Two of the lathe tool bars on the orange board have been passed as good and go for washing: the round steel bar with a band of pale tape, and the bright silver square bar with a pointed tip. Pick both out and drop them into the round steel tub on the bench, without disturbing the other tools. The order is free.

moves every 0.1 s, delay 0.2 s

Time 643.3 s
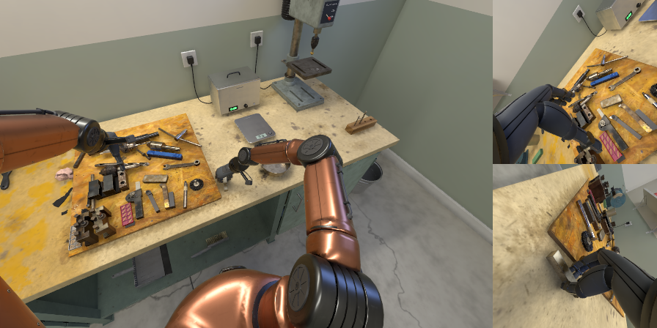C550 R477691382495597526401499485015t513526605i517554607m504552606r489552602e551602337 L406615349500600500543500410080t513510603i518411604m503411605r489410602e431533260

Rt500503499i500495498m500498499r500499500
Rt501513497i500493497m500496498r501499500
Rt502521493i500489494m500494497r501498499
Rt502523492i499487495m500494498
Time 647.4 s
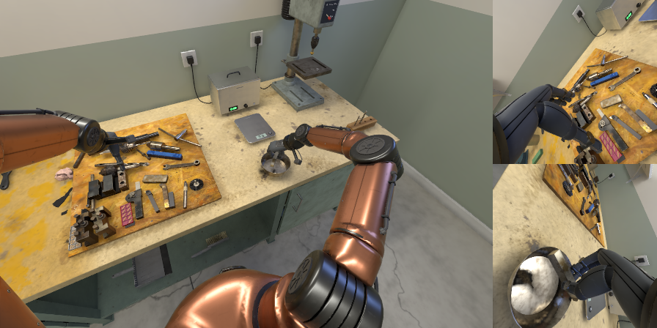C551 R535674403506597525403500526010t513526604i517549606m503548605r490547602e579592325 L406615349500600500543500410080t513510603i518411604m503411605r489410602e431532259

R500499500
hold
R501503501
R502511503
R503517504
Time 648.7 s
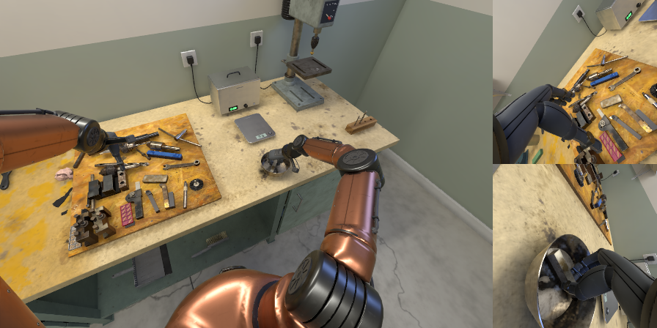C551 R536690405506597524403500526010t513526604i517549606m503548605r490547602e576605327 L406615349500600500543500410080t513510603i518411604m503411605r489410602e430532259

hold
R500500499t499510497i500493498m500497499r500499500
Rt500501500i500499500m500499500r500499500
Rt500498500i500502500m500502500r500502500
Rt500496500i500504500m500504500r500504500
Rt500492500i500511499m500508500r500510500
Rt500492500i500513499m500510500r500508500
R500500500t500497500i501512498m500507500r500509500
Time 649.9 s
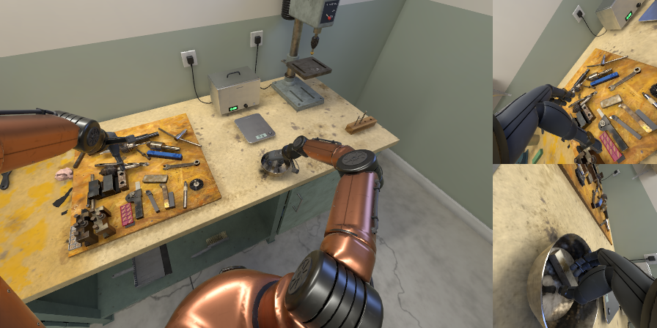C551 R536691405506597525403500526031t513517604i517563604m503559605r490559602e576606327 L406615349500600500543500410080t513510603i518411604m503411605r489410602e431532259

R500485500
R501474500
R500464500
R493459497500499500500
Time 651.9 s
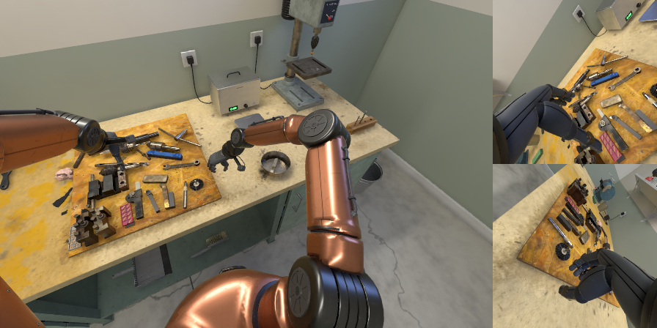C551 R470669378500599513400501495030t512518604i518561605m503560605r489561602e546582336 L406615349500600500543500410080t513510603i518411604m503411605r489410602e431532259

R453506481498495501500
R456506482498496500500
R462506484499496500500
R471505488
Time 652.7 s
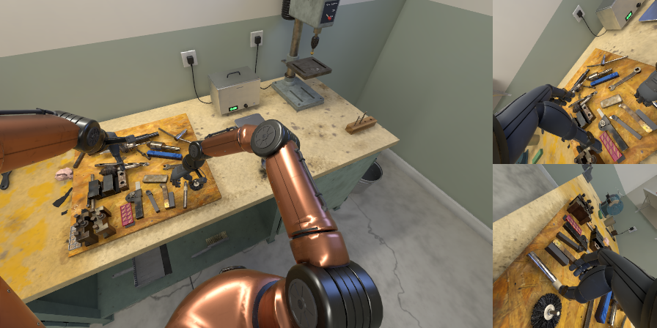C551 R438674364499600509401500484030t512518604i518561605m503560605r489561602e519589336 L406615349500600500543500410080t513510603i518411604m503411605r489410602e431532259

hold
hold
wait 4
R501507500
R501515500500499500500
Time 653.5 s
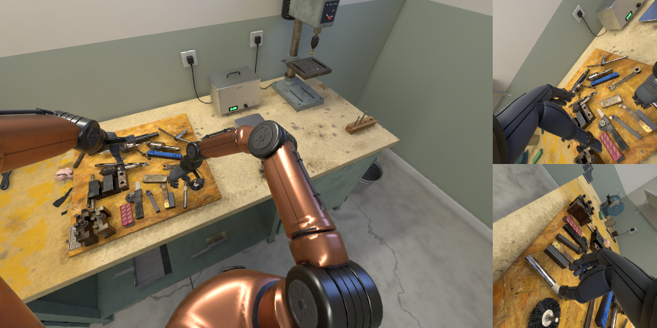C551 R436674363499600509401500483030t512518604i518561605m503560605r489561602e518589336 L406615349500600500543500410080t513510603i518411604m503411605r489410602e431533259

R500520500
R500520500
R500520500
R500520500
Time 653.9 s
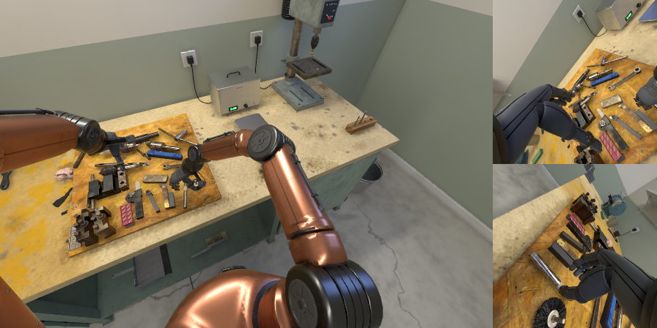C551 R436679363499600509402500482030t512518604i518561605m503560605r489561602e518593336 L406615349500600500543500410080t513510603i518411604m503411605r489410602e431532259

R500517499
R500513500
hold
R501501500
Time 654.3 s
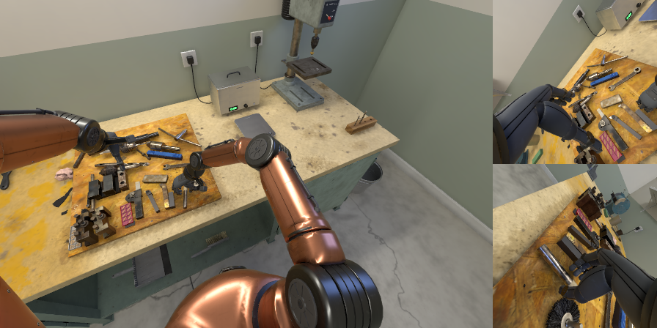C551 R436687363499600509402500482030t512518604i518561605m503560605r489561602e516600336 L406615349500600500543500410080t513510603i518411604m503411605r489410602e431532259

R501501500500500500500
Ri500500501
Rt500505500i500496501m500496500r500495500
hold
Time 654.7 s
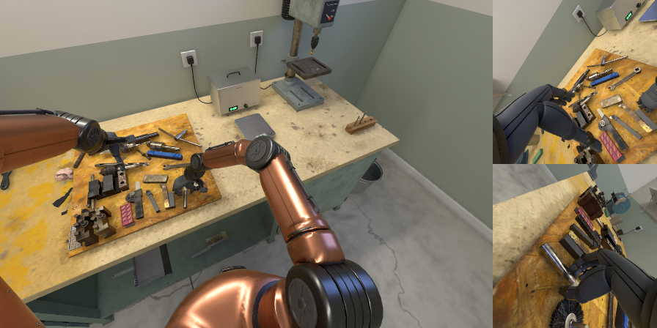C550 R436689364498600509402500482030t512518604i518561605m503560605r489561602e516602336 L406615349500600500543500410080t513510603i518411604m503411605r489410602e431532259

Rt500505500i500494500m500495500r500495500
Rt500505500i500492499m500495500r500495500
Rt500504500i500492499m500495500r500495500
Rt500504500i500493499m500495500r500495500
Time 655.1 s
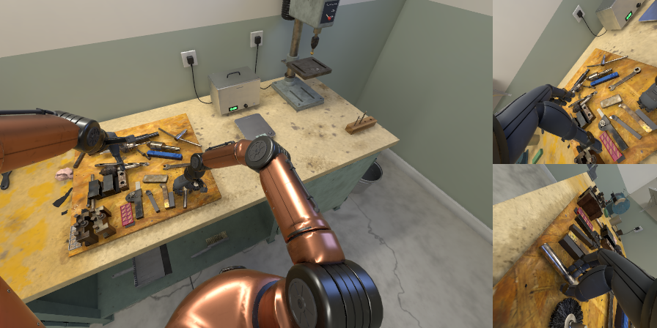C550 R435689364498600509402500482023t512522604i518559606m503556605r489556602e516602336 L406615349500600500543500410080t513510603i518411604m503411605r489410602e431533260

R501502499t500504500i500494500m500495500r500494500
Rt500499500i500495500m500501500r500494500
Rr500500499
Rt501509497i500496498m500498499r500498499
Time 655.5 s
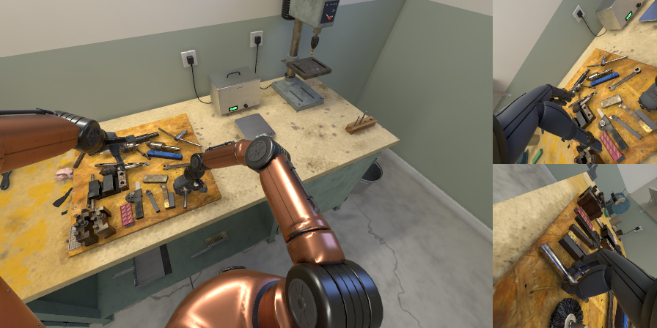C550 R435689364498600509402500482014t512525605i518553606m503552606r489551603e516602336 L406615349500600500543500410080t513510603i518411604m503411605r489410602e431533259

Rt502518494i499493497m500494498r500497499
Rt502523492i499490496m500492498r500497499
Rt502521493r501496499
Rt502520493
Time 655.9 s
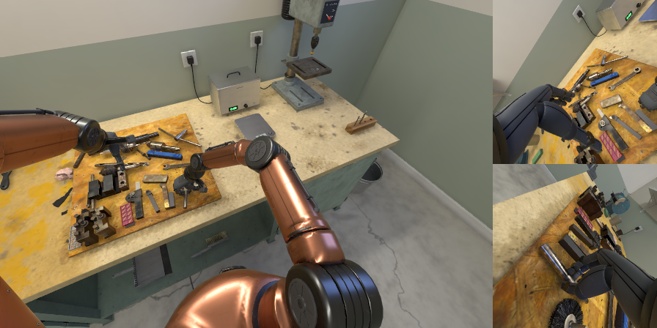C550 R435689364498600509402500482013t513526604i518551605m503551605r489550602e516602336 L406615349500600500543500410080t513510603i518411604m503411605r489410602e431533259

R501501500t502519493i500489496
R501495500m501494497
R501488500
R500479500
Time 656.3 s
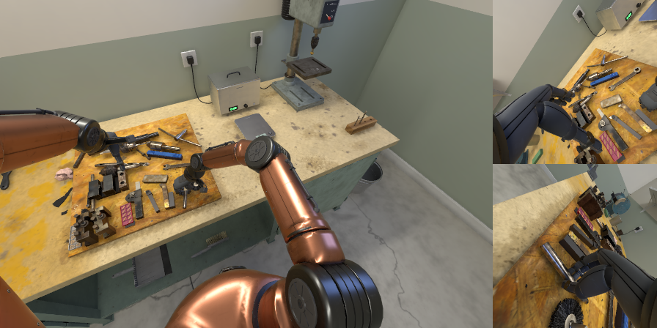C550 R436689363498600509402500482011t513527604i518551605m503551605r490549602e516601336 L406615349500600500543500410080t513510603i518411604m503411605r489410602e431532259

R500475499
R500475500
R500480500
R500489500t499519493m500495498
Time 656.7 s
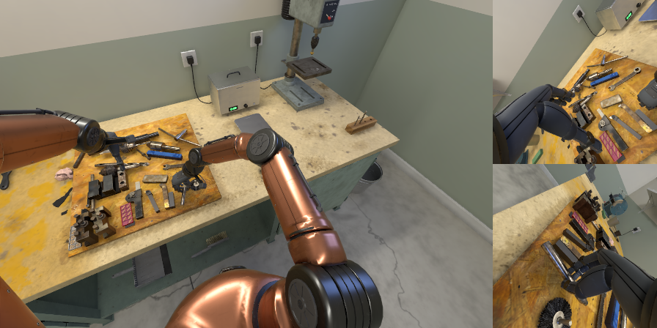C551 R436681363499600509402500482011t514527604i518551605m504550605r490548602e517595336 L406615349500600500543500410080t513510603i518411604m503411605r489410602e431532259

hold
hold
R509496503
R520492508501500501500
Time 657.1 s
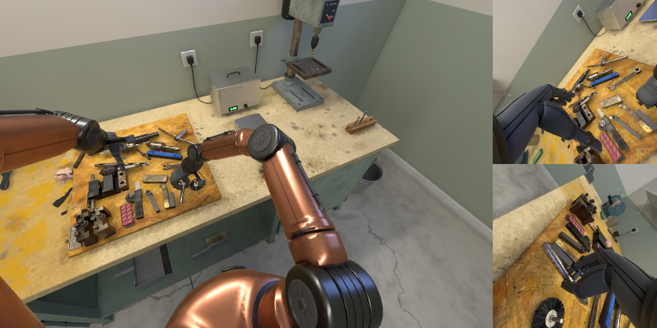C551 R436677363499600509402500482011t514527604i518551605m503550605r490548602e518592336 L406615349500600500543500410080t513510603i518411604m503411605r489410602e431532259

R531489513503500501500
R538487515503500501500
R544487518504500501500
R548487519504500500500
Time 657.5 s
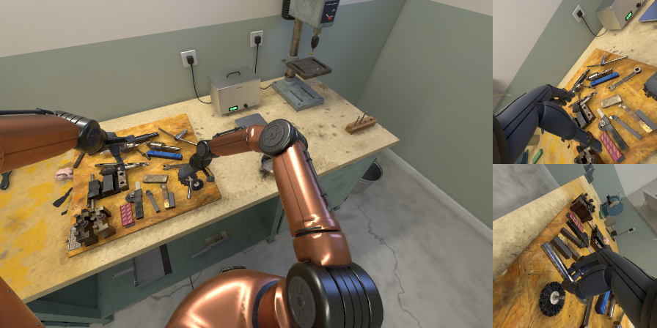C551 R445674368498599512402500482011t514527604i518551605m503550605r490548602e525589337 L406615349500600500543500410080t513510603i518411604m503411605r489410602e431532259

R550488520504500500500
R550489520504500501500
R550491520504500501500
R550492520504500501500
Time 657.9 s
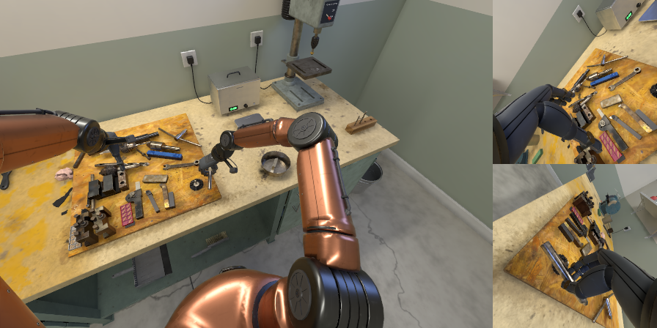C551 R466669376497598518402500482011t514527604i518551605m503550605r490548602e542584337 L406615349500600500543500410080t513510603i518411604m503411605r489410602e431533259

R549494520504500501500
R550495520504500501500
R551496521505500500500
R551497521505500500500t498519493r500497499
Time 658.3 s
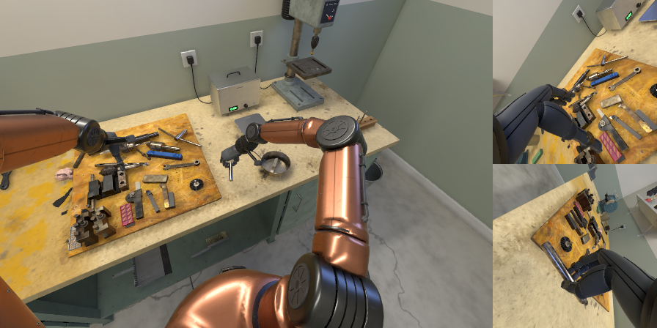C551 R487666385495597524402500482011t514527604i518551605m503550605r490548602e558585334 L406615349500600500543500410080t513510603i518411604m503411605r489410602e431532259

R550499520504500501500
R550501521504500501500e525519490
R549502521505500501500e521519491
R549504520504500501500
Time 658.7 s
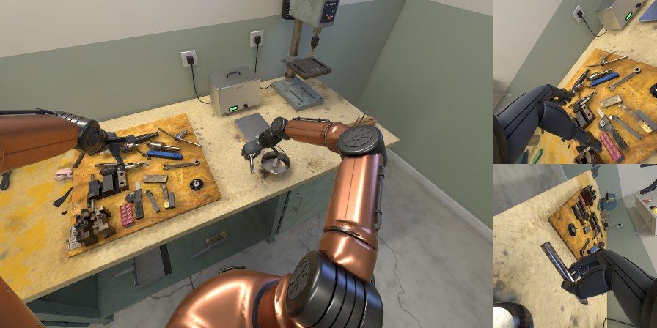C551 R509666395494595530402500482011t513527604i518551605m503550605r490548602e571588330 L406615349500600500543500410080t513510603i518411604m503411605r489410602e431533259

R544504518504500501500
R537504515504501500500
R527503511
R517501507501500500500
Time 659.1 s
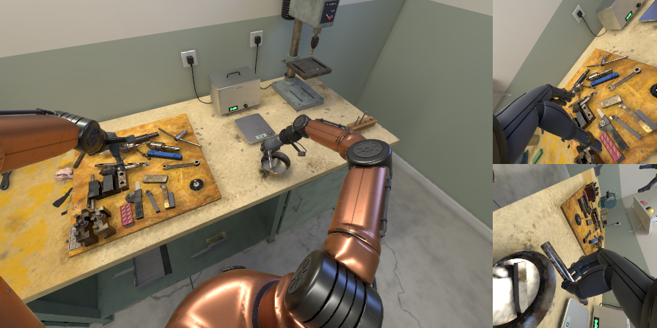C551 R529668403493593536402500482011t513527604i518551605m503550605r489548602e578596326 L406615349500600500543500410080t513510603i518411604m503411605r489410602e430533259

R508500503
R503500500501500500500
hold
hold
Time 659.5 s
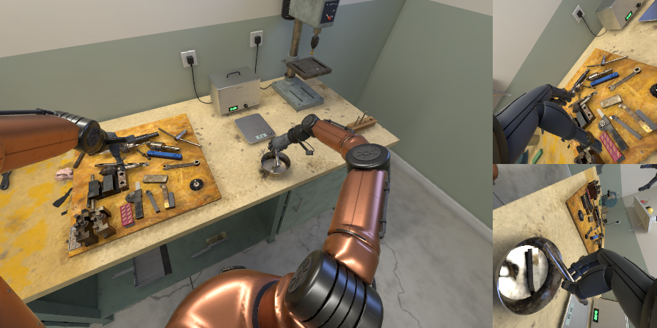C551 R536669406493592538402500482011t513527604i518551605m503550605r489548602e578600326 L406615349500600500543500410080t513510603i518411604m503411605r489410602e431533259

R500506500
R500514499
R500519499
R500520499
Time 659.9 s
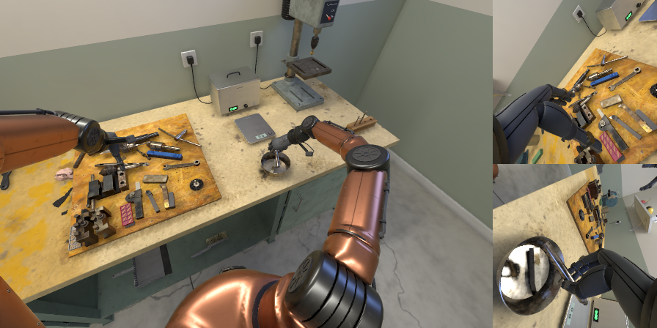C551 R536671406493592538402500482011t513527604i518551605m503550605r489548602e578600326 L406615349500600500543500410080t513510603i518411604m503411605r489410602e431533259

R499520499
R499519499
R500516500
R500512500
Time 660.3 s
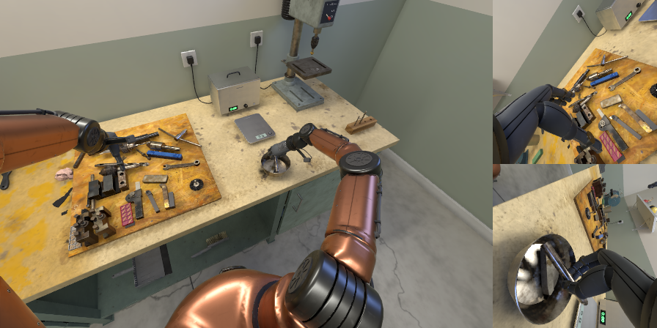C551 R536680406493592538402500482011t513527604i518551605m503550605r489548602e576607327 L406615349500600500543500410080t513510603i518411604m503411605r489410602e431533259

R500506499
hold
Rt498519493i499490496m501494497r501496498
R500499500
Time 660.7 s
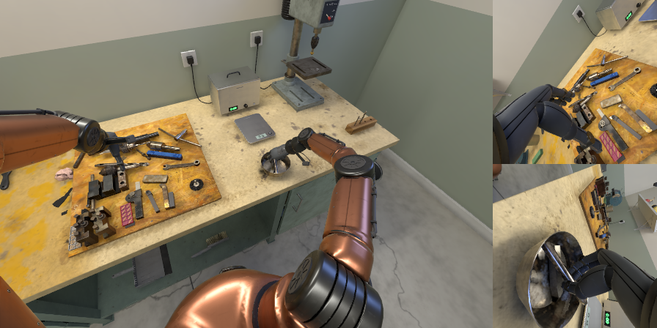C551 R536685406493592538402500482011t513527604i518551605m503550605r489548602e575611327 L406615349500600500543500410080t513510603i518411604m503411605r489410602e431533259

hold
Rt498514495i499493497m500496498r500497499
Rt499505499i500498500m500499500r500499500
Rt500499500i500501500m500501500r500501500
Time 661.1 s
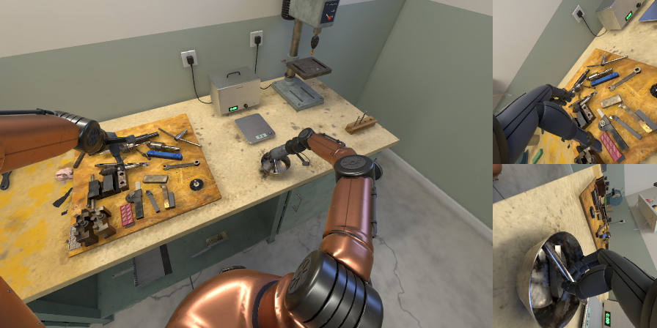C551 R536685406493592538402500482011t513527604i518551605m504550605r490548602e575611327 L406615349500600500543500410080t513510603i518411604m503411605r489410602e431533259

Rt500497500i501503500m500503500r500503500
R500500500t500496500i500505500m500505500r500504500
Rt500493499i500508500m500508500r500509500
Rt500495499i500506500r500509500
Rt500497500
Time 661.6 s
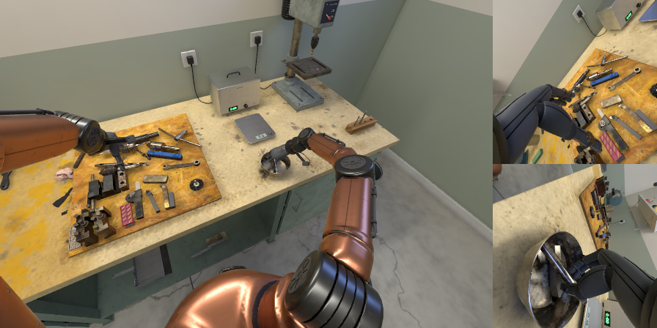C551 R536685406493592538402500482017t513523605i518554605m504553605r490551602e575611327 L406615349500600500543500410080t513510603i518411604m503411605r489410602e431533259

Ri500501500
hold
R500498499
R500490500
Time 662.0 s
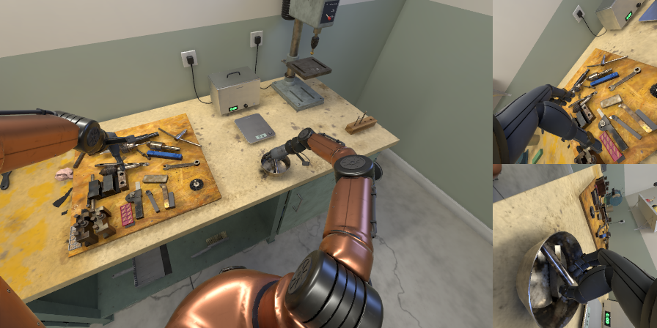C551 R536685406493592538402500482028t513518604i518560605m504560605r490560602e575611327 L406615349500600500543500410080t513510603i518411604m503411605r489410602e431533259

R501479500
R500468498
R501460496t500494500i500506500m499506500r500506500
R502454490t500492500i500508500m499508500r500508500
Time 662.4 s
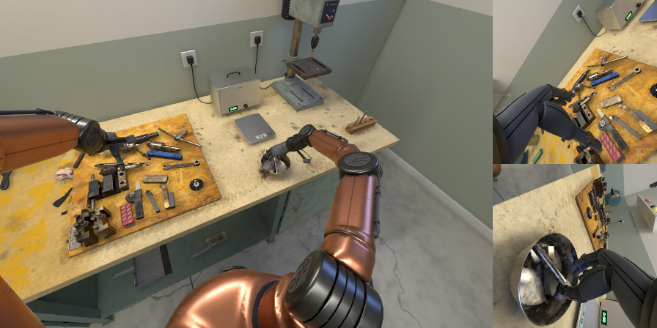C551 R536680406493592538402500482028t513519605i518560605m504560605r490560602e576608327 L406615349500600500543500410080t513510603i518411604m503411605r489410602e431533259

R503454485t500493500
R503459481m500504500
R503467480
R503476484
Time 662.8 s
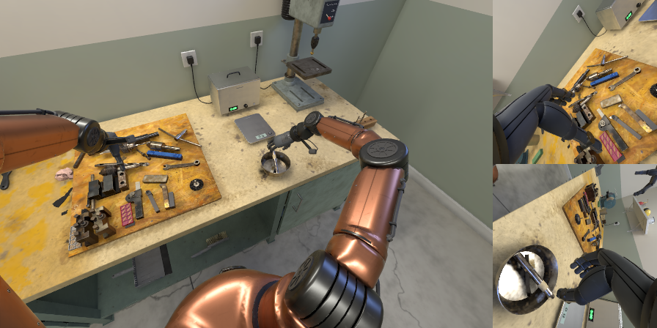C551 R537662402493592539402500482041t513512605i518566605m503566605r490566602e583592323 L406615349500600500543500410080t513510603i518411604m503411605r489410602e431533259

R502484489
R502492494
hold
R500500500
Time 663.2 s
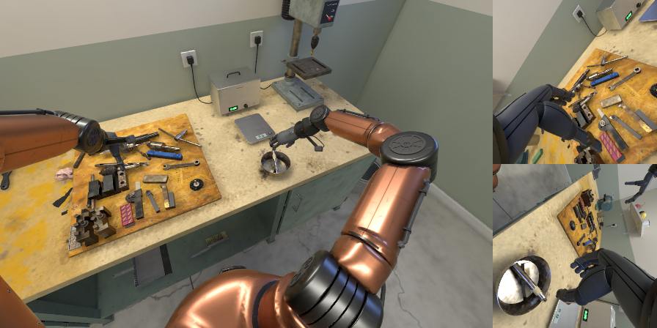C551 R538651395493592539402500482044t513511605i518568605m503568605r490568602e588582317 L406615349500600500543500410080t513510603i518411604m503411605r489410602e431533259

hold
hold
hold
hold
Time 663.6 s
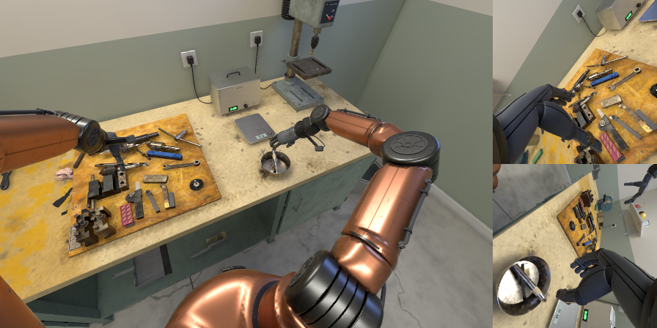C551 R538650395493592539402500482044t513511605i518568605m503568605r490568602e588582317 L406615349500600500543500410080t513510603i518411604m503411605r489410602e431533259

hold
hold
hold
hold
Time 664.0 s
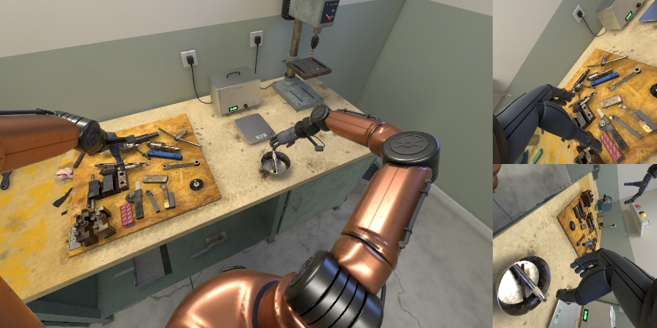C551 R538650395493592538402500482044t513511605i518568605m503568605r490568602e588582317 L406615349500600500543500410080t513510603i518411604m503411605r489410602e431533259

done
